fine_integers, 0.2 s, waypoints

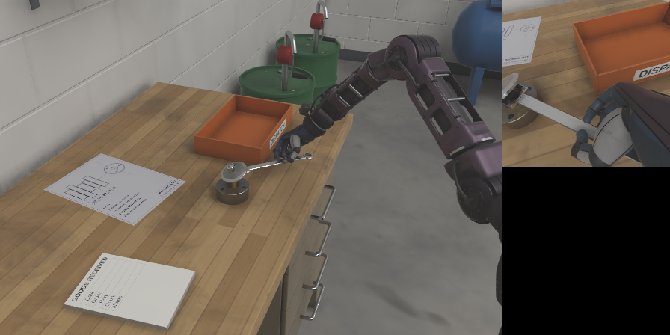R 248 -641 54, 57 36 -74, 18 -93 -31, 4, tips 15 26 91, 16 48 92, 6 38 53, -9 36 47, -18 35 43. Camera 768 326 736, -35 -77 -54, -91 41 0
24782,-64066,5398,-26357,-1005,-8830,440,1491,2617,9101,1585,4834,9227,561,3800,5264,-883,3578,4672,-1836,3477,4263

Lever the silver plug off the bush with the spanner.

28055,-63784,5797,-25921,-1164,-10063,0,1627,3765,8448,1698,4048,8816,562,3802,5256,-854,3561,4683,-1779,3401,4339
